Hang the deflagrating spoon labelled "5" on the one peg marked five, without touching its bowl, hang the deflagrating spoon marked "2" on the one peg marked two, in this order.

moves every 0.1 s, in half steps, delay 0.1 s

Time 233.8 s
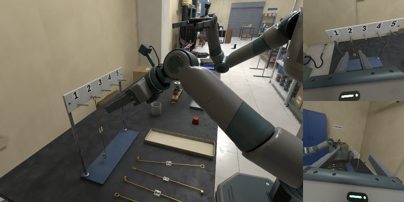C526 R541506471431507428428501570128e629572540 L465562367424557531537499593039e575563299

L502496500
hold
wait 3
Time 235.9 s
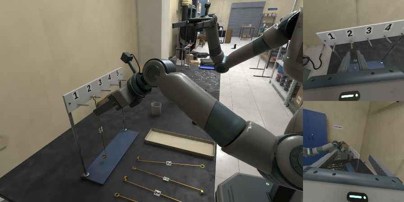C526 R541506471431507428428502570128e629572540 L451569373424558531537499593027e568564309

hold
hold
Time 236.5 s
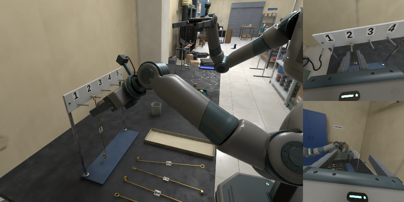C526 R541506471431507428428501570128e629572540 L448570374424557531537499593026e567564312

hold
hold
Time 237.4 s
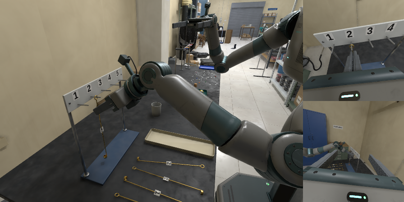C526 R541506471431507428428502570128e629572540 L450569373424557531537499593001e568564311

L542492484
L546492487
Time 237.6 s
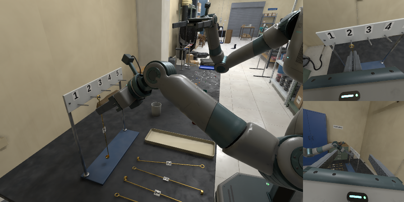C526 R541506471431507428428501570128e629572540 L453569372423556531537500593001e569565309

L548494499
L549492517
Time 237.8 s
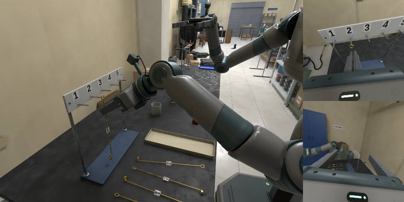C526 R541506471431507428428501570128e629572540 L457568371423556531537500593001e572565306

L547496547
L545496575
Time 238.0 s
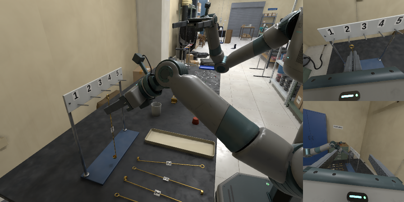C526 R541506471431507428428501570128e629572540 L460568372423556531537500593001e573566304

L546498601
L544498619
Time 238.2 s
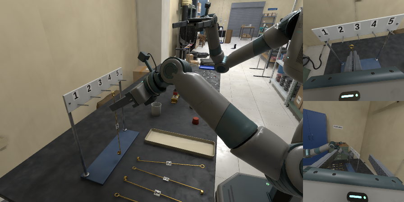C526 R541506471431507428428501570128e629572540 L464568378423556531537500593001e573568306

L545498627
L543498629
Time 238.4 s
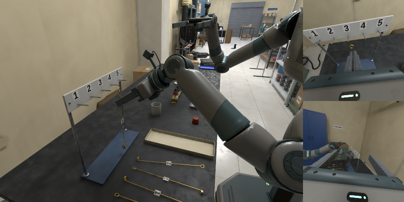C526 R541506471431507428428502570128e629572540 L467568388423556531537500593001e572570312

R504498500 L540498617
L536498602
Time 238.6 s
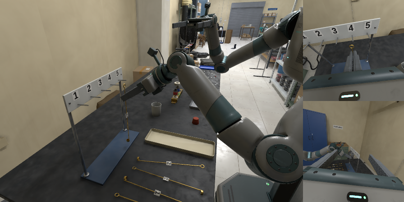C526 R541506471431507428428502570128e629572540 L471568399423556531537500593001e570572319

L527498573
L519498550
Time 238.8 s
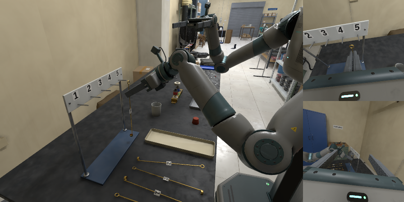C526 R541506471431507428428502570128e629572540 L473568407423556531537500593001e568574326

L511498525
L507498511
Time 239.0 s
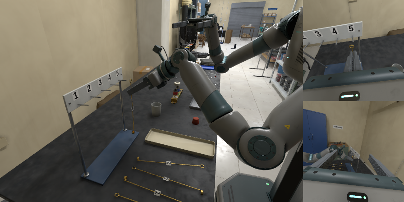C526 R541506472431507428428502570128e629572540 L474568411423556531537500593001e568575330

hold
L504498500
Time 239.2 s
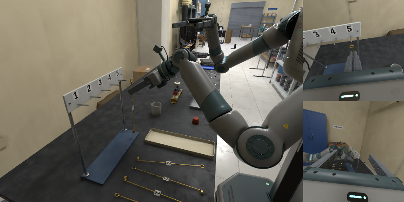C526 R541506472431507428428501570128e629572540 L475568412423556531537500593001e568575331

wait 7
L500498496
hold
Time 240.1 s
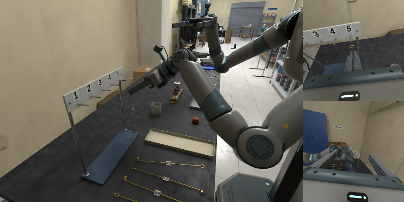C526 R541506472431507428428502570128e629572540 L475568412423556531537500593001e568575331

hold
hold
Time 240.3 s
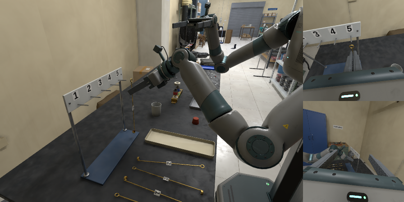C526 R541506471431507428428502570128e629572540 L475568412423556531537500593001e568575331

hold
L500498502
L498498502500500498500
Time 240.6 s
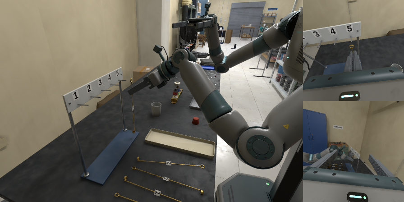C526 R541506471431507428428502570128e629572540 L475568412423556531537500593001e568575331

L489498505
L483500506500500496500
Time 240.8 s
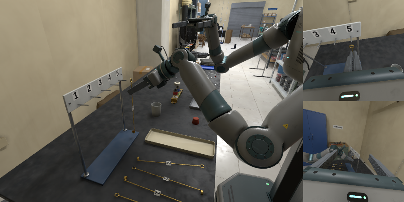C526 R541506471431507428428501570128e629572540 L474569412424557531537499593001e567575331

L475500509
L471500511
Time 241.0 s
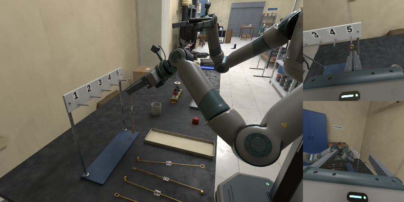C526 R541506471431507428428501570128e629572540 L473569412424557531537499593001e567574332

L469500513
L471502513
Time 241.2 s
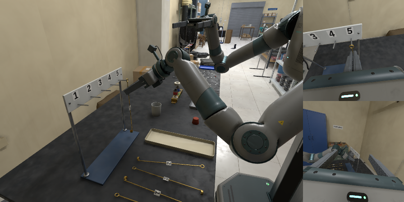C526 R541506471431507428428502570128e629572540 L470569413424558531537499593001e565573334

L473502511
L477504508
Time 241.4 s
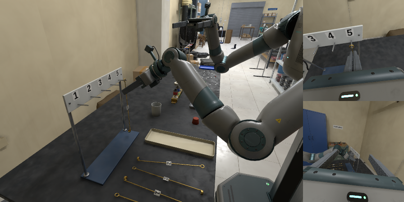C526 R541506471431507428428502570128e629572540 L467569415425558531537499593001e564572335

L483504504
L492504503
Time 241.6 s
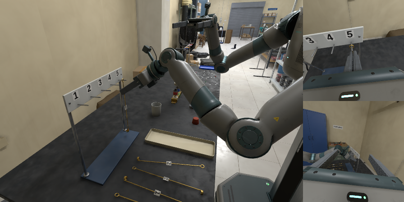C526 R541506472431507428428502570128e629572540 L465570415424558531537499593001e564572337

hold
L500498500
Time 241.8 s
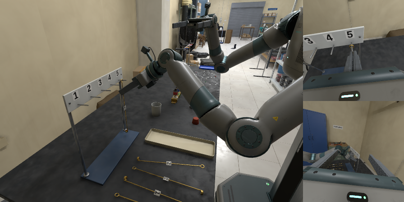C526 R541506471431507428428502570128e629572540 L464570416424558531537499593001e563572337

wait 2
L502498498500500500522
hold
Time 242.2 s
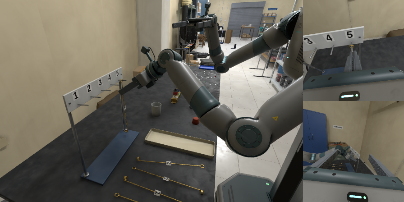C526 R541506471431507428428501570128e629572540 L464570416424558531537499593001e563572337

hold
hold
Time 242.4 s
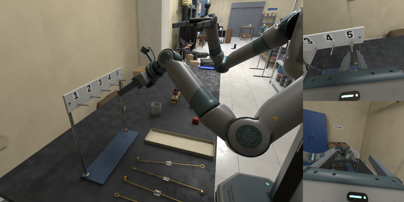C526 R541506472431507428428502570128e629572540 L464570416424558531537499593023e563572337

hold
hold
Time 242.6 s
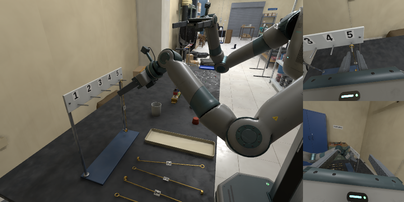C526 R541506472431507428428502570128e629572540 L464570416424558531537499593023e563572337

hold
L508498497
L517498494
L534498485
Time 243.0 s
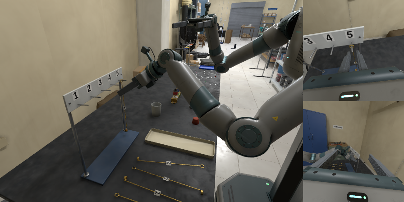C526 R541506472431507428428502570128e629572540 L464570416424558531537499593023e563572337

L548500479498502500500
L563504470492510503500
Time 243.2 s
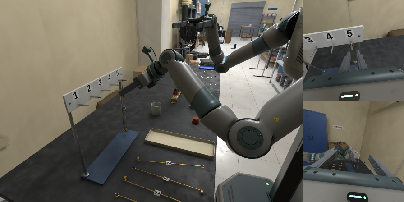C526 R541506472431507428428502570128e629572540 L466570415424558531537499593023e564572336

L572512465481520504504
L577526460467536509500
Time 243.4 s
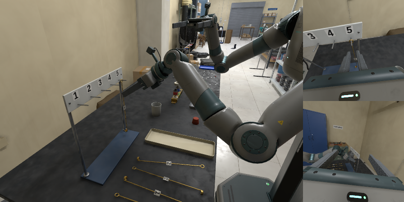C526 R541506472431507428428502570128e629572540 L471571413425558531538500592023e566574333

L577536456453550511500
L577548454442562514500
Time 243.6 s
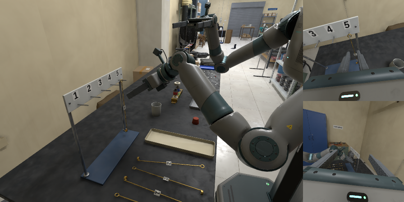C526 R541506472431507428428501570128e629572540 L477572410426559532545508589027e568574326

L575552451436568518503
L576556449432572517500
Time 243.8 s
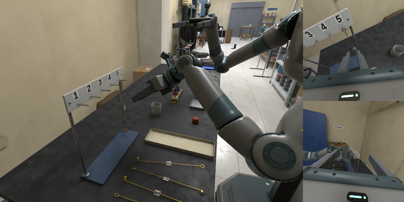C526 R541506471431507428428501570128e629572540 L483576406429561535558523578027e570571317

L576556447432574517500
L576556445430576517500
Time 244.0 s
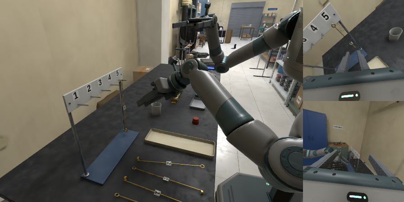C526 R541506471431507428428501570128e629572540 L489580403432564537570539560031e572567308

L576556445430576517500
L576558445430576517500
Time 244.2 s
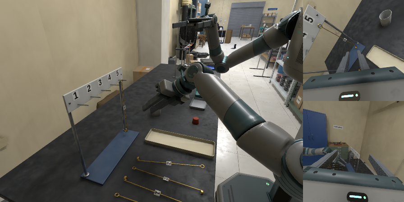C526 R541506471431507428428501570128e629572540 L495585398437568537577552535031e574562300

L574558445430574517504
L574558445432574517500
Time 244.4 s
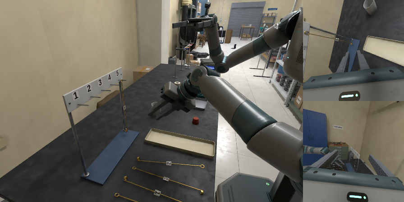C526 R541506471431507428428501570128e629572540 L501590394441572536579561507031e575557293

L574556445432574517500
L574556443432574517500
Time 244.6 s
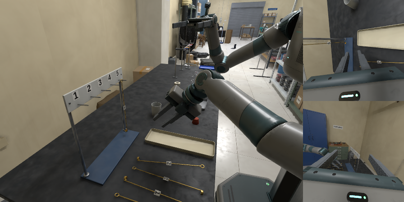C526 R541506471431507428428501570128e629572540 L507595389444576533574564479035e577553289

L572554441430572517500
L570554441430572517500
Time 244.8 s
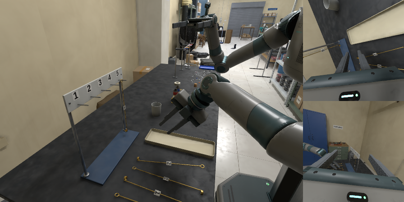C526 R541506471431507428428501570128e629572540 L513600385447579530564560452035e578550285

L570554441430572517504
L572554443430574517500
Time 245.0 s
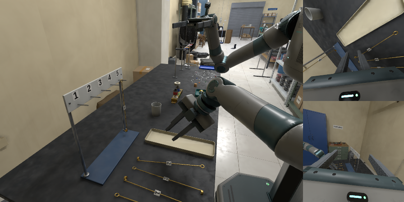C526 R541506471431507428428501570128e629572540 L518604380448582524549551429035e579547283

L570552443432572517504
L564548448436566516500
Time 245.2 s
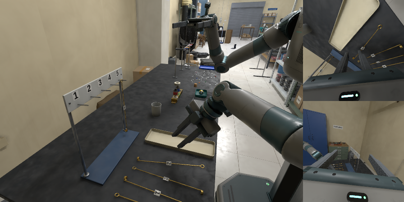C526 R541506471431507428428501570128e629572540 L524609375449584519530538412039e580546281

L555540453444558514500
L542530466457544512500
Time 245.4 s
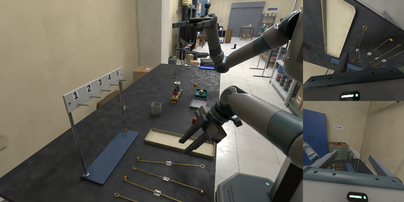C526 R541506471431507428428501570128e629572540 L529613371448584513510521403040e582545279

L529520477471530507500
L517510488483516504500
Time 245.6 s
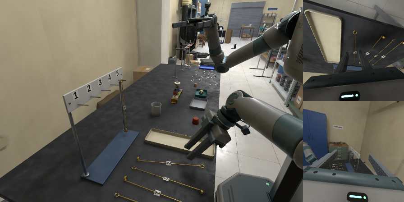C526 R541506471431507428428501570128e629572540 L533616367446584509495507400040e583545279

hold
L506500499
